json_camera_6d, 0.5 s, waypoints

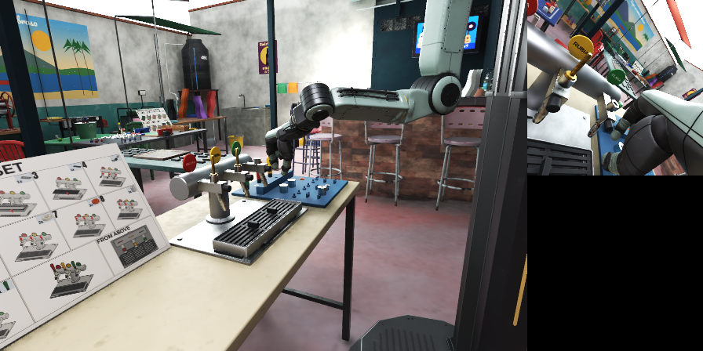R 49 -24 921, 4 84 54, -56 -42 71, 11, tips 20 35 149, 20 79 150, 8 52 90, -14 48 80. Base. Camera 1149, -4 -97 -25
{"arm": {"position": [0.049, -0.024, 0.921], "rotation": [-0.827, 0.329, -0.455, -0.560, -0.424, 0.711], "gripper": 0.011, "thumb": [0.020, 0.035, 0.149], "index": [0.020, 0.079, 0.150], "middle": [0.008, 0.052, 0.090], "ring": [-0.014, 0.048, 0.080]}, "base": [0.000, 0.000, 0.000]}

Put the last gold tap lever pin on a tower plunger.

{"arm": {"position": [0.073, -0.065, 1.102], "rotation": [-0.796, 0.341, -0.501, -0.598, -0.306, 0.741], "gripper": 0.010, "thumb": [0.020, 0.035, 0.149], "index": [0.021, 0.077, 0.150], "middle": [0.008, 0.052, 0.090], "ring": [-0.014, 0.048, 0.080]}, "base": [0.000, 0.000, 0.000]}
